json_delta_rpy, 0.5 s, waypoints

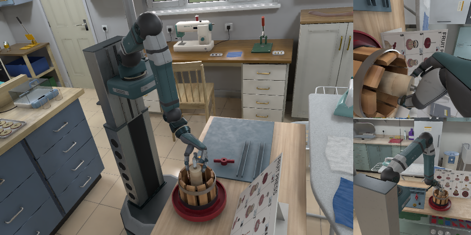R 551 -224 972, 25 -66 -70, 93 36 -1, 29, tips 15 17 125, 15 78 127, 6 44 65. Base. Camera 1039 -833 1699, -57 63 -53, 79 59 -14

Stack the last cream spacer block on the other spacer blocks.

{"arm": {"position": {"x": 0.4, "y": -0.2, "z": -0.3}, "rotation": {"roll": 0.0, "pitch": 0.0, "yaw": -0.1}, "grip": 0.74, "thumb": {"thumb_x": -0.1, "thumb_y": -29.1, "thumb_z": -2.2}, "index": {"index_x": -0.3, "index_y": 28.1, "index_z": -2.5}, "middle": {"middle_x": 0.0, "middle_y": -1.0, "middle_z": 9.0}}}
